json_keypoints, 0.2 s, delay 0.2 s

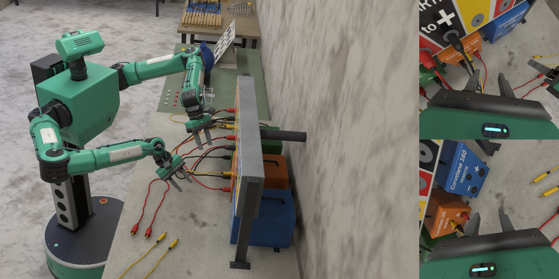R 690 -144 182, 61 15 -78, -36 -83 -43, 43. L 684 40 268, 46 -16 -87, -33 -94 0, 43. Base. Camera 1276 -1234 1287, -34 75 -58, 89 45 7
{"right": {"points": [616.8, -161.7, 276.0, 701.1, -117.9, 196.1, 678.5, -170.3, 168.7]}, "left": {"points": [628.5, 59.5, 372.5, 673.1, 10.2, 267.6, 694.1, 69.9, 267.6]}, "base": [0.0, 0.0, 0.000]}

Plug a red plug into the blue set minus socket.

{"right": {"points": [577.3, -195.8, 272.2, 663.0, -184.4, 183.3, 625.4, -231.1, 163.4]}, "left": {"points": [654.7, 6.6, 329.1, 685.7, -53.1, 224.8, 721.2, -0.7, 224.6]}, "base": [0.1, 0.0, 0.000]}
